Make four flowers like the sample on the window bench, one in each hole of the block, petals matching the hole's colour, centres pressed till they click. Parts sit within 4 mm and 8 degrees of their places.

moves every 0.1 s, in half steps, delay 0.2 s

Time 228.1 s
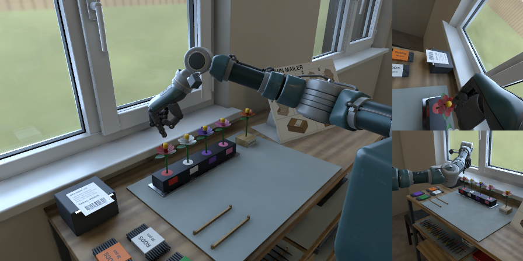C524 R472582431498600502400498497000t521544580i518548625m506543574r490540567l478539560e575556414

R505500497500530519500e541516512
R505504497497530518500
R503506498497532518500
R503508498500532519500
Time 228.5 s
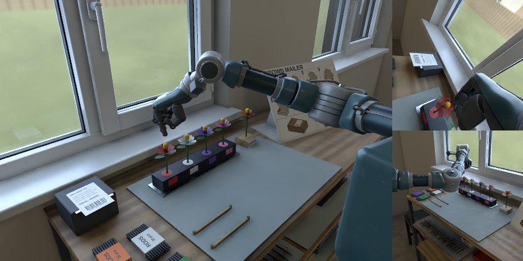C524 R473582431485599503403485518000t521544580i518548624m506543574r490540567l478539560e584559417

R502506496500530519500
R502504496499528517500
R502504496500524514500
R501504497500520512500
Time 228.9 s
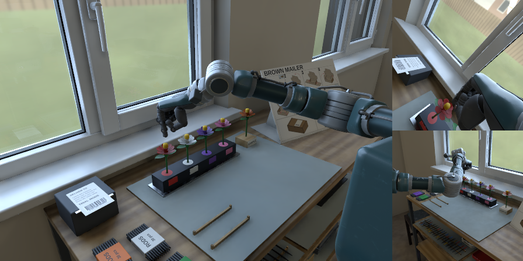C524 R474583431473596507412473539000t521544580i518548624m506543574r490540567l478539560e589565417

R501506497500514507500
hold
hold
R498500497500500500500
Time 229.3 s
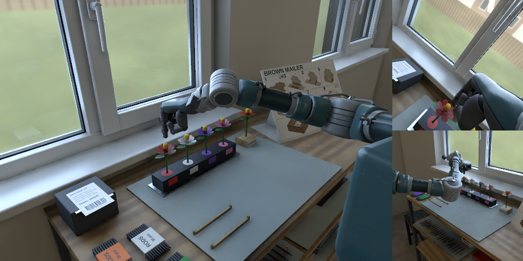C524 R474584431467594510420467550000t521544580i518548624m506543574r490540567l478539560e590568416

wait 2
R500508496
R498516494
R498518494
R498514497
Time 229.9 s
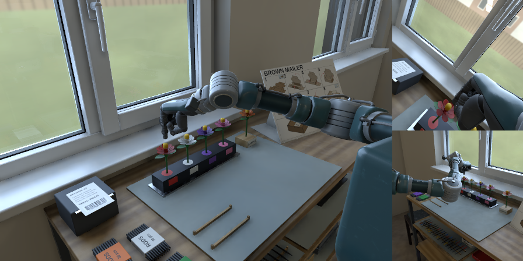C524 R474586431467594510420467550000t521544580i518548624m506543574r490540567l478539560e590569416

R498510497
R497508499
R497508499
R499508498
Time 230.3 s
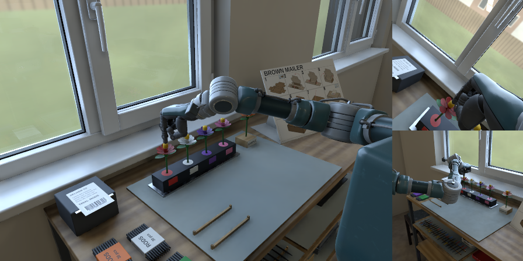C524 R473588431467594510420467550000t521544580i518548624m506543574r490540567l478539560e590570416

Ri499500500
hold
R499506498
hold
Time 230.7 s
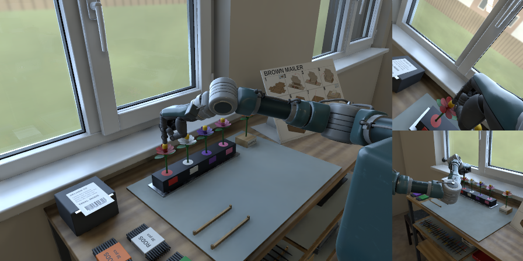C524 R473588431467594510420466550000t521544580i517548625m506543574r490540567l478539560e590571416

R499504498
R499494498
R503482501
R519476514e517482508
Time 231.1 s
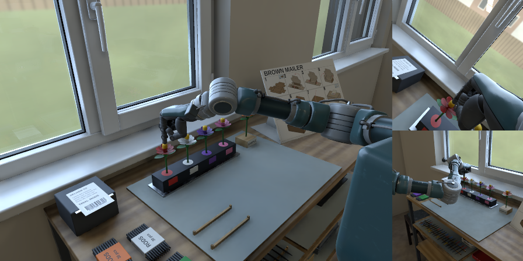C524 R473588431467594510420467550000t521544580i517548625m506543574r490540567l478539560e590570416

R539480532e538482511
R558488550500498500500
R564496556
R552506545
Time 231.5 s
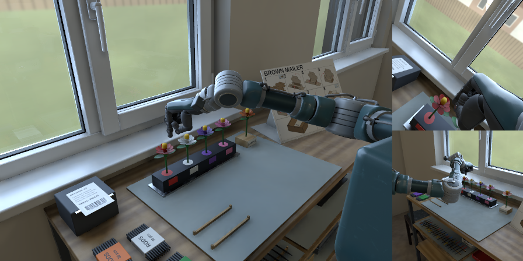C524 R480585437467594510420467549000t521544580i517548625m506543574r490540567l478539560e597567418

R534514528
R515516512
R504514502
R497512499
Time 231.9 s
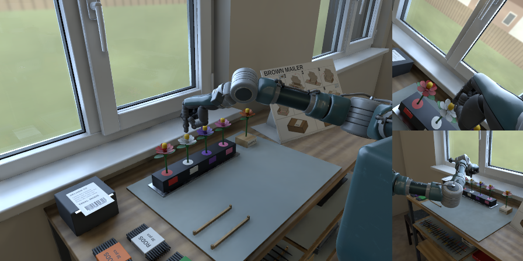C524 R488587445467594510420467549000t521544580i517548625m506543574r490540567l478539560e604568418

R497508499
R497506499
R499508498
hold
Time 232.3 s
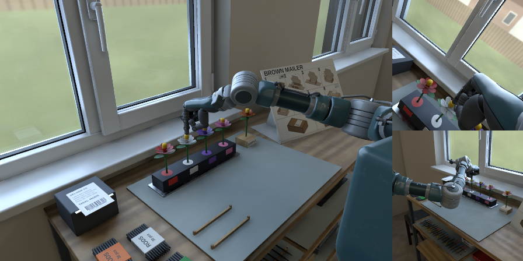C524 R488588445467594510420467549000t521544580i517548625m506543574r490540567l478539560e604569418

hold
R498494497
R502480499
R517476515
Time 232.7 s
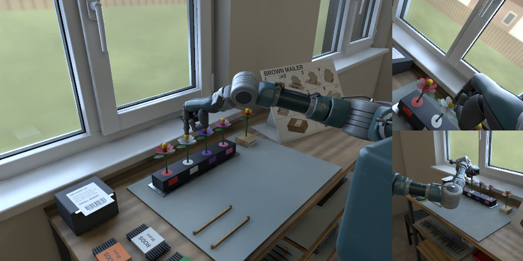C524 R488588445467594510420467549000t521544580i517548625m506543574r490540567l478539560e604569418

R536480534
R553490554e543486504
R559496559
R551506550
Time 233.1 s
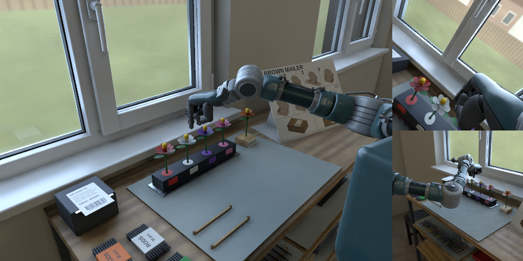C524 R495585452467594510420467549000t521544580i517548625m506543574r490540567l478539560e609567418

R532512532
R513516513
R503514501
R501512494
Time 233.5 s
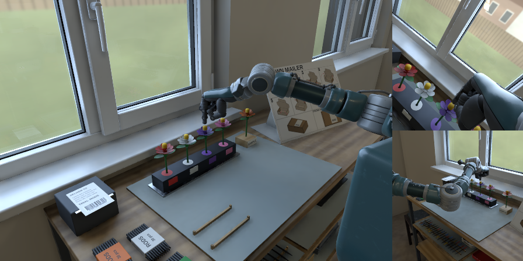C524 R503587460467594510420467550000t521544580i517548625m506543574r490540567l478539560e615567418

R503508493
R504506495
R501508497
hold
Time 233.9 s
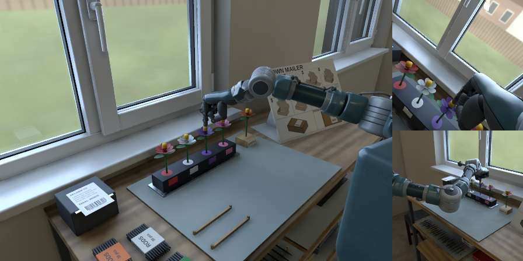C524 R503588459467594510420467549000t521544580i517548625m506543574r490540567l478539560e616568418

hold
hold
R501492497
R503480501
R518476517
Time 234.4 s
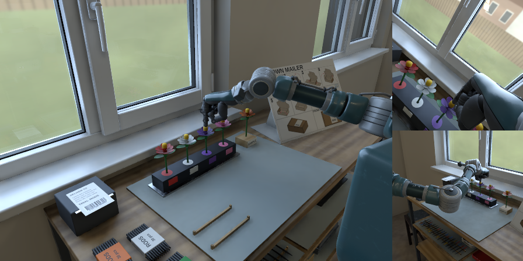C524 R503588460467594510420467549000t521544580i517548625m506543574r490540567l478539560e616568418

R537480536
R555490553
R561496561
R550506551e524494497
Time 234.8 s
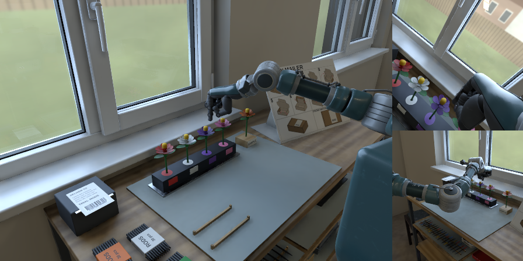C524 R510584467467594510420467550000t521544580i517548625m506543574r490540567l478539560e619566418

R533512533e515498497
R516514514
R504514502
R502510496
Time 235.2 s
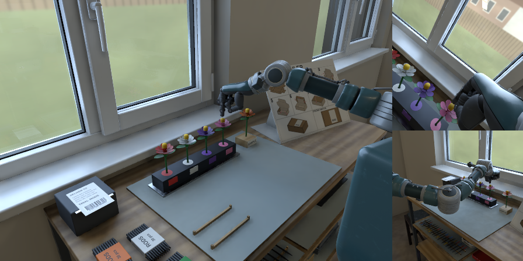C524 R518587475467594510420467550000t521544580i517548625m506543574r490540567l478539560e623566417

R503508493
R503506493
R500508496
hold
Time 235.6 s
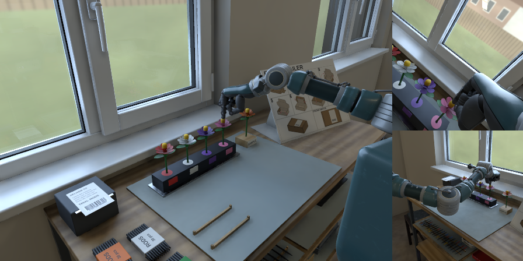C524 R519588475467594510420467550000t521544580i517548625m506543574r490540567l478539560e624567417

hold
hold
R501496497
R503486493
R516472480
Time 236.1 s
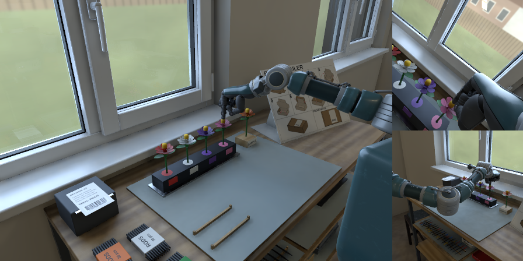C524 R519588475467594510420467550000t521544580i517548625m506543574r490540567l478539560e624567417

R531458463
R546448449
R549446443
R545452448
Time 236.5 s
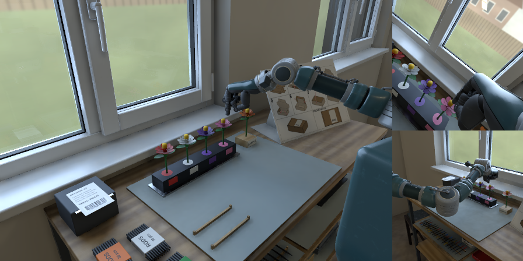C524 R525581469467594510420467550000t521544580i517548625m506543574r490540567l478539560e631564415

R534460457
R524474470
R514484481
R507492488
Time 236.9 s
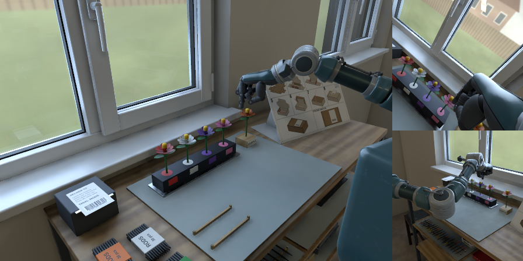C524 R532573460467594510420467550000t521544580i517548625m506543574r490540567l478539560e640561413

R501496494502500499500
hold
hold
R488490493500502500500
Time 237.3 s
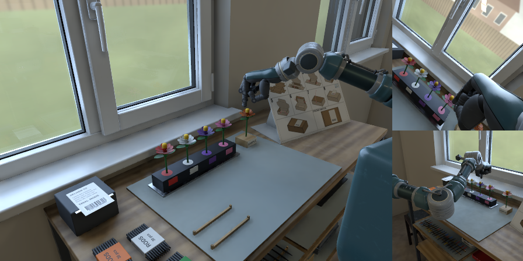C524 R533572459468594510420467550000t521544580i517548625m506543574r490540567l478539560e641561412

R476482489500506500500
R455484481500518500500
R439496475500530500500e453490519
R427510471500536500500
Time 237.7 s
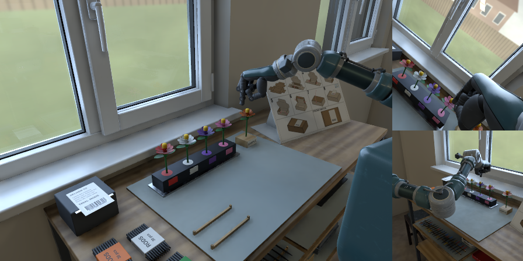C524 R529570458468594512423467554000t521544580i517548625m506543574r490540567l478539560e637560414

R425520472500538500500
R426530474501540502500
R430538476501542502500
R437550476501540502500
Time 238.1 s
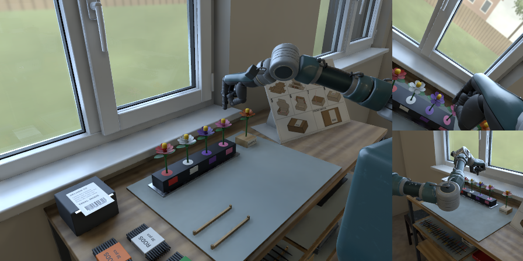C524 R514573453472594519439467573000t521544580i517548625m506543574r490540567l478539560e622561418

R443556477500540500500
R454562480500538500500
R464562485502536499500
R477560491502530499500
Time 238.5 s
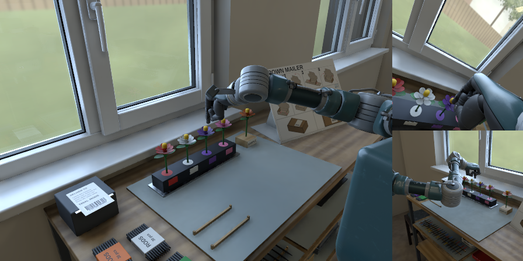C524 R502585449478594527462467586000t521544580i517548625m506543574r490540567l478539560e604567418

R486552493500522500500e466520491
R492542495500514500500
R496528498501508502500
R498516497500504500500
